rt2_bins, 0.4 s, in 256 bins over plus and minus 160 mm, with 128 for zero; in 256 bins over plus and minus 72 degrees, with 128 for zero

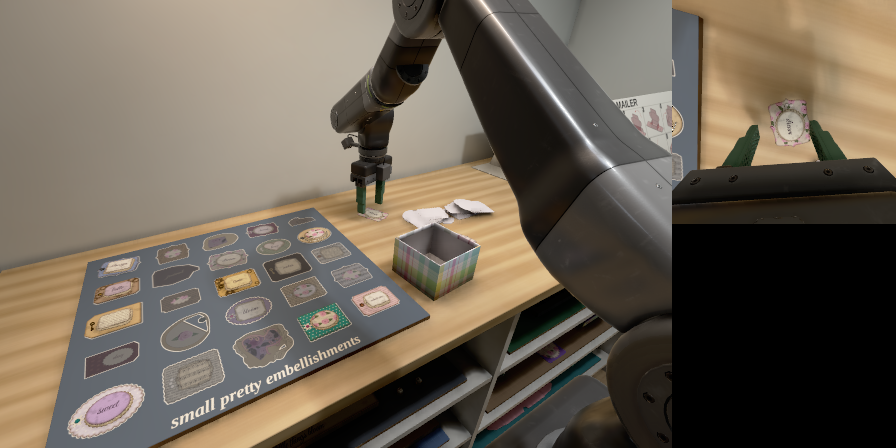R 712 -164 34, 0 0 -100, 32 -95 0, 65. Base. Camera 85 276 403, 77 -41 -49, -48 -88 -1

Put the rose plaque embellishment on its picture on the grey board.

0 128 127 126 128 128 129 119 128 128 128
